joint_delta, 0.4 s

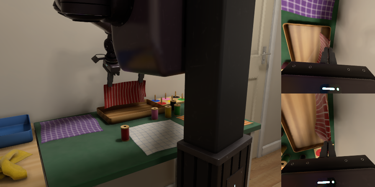R joints 111 59 -124 106 -60 -11 56, 532 -315 947, 33 -7 -94, 92 -19 33, 2. L joints 98 -15 -112 58 -64 1 64, 570 -139 946, 32 -6 -94, 92 -19 33, 2. Torso joints 759. Base. Camera -371 459 1164, 74 -63 -24, -66 -76 -2

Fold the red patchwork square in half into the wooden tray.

R441501519457534483458498 L460454468412528509473498 B500500500
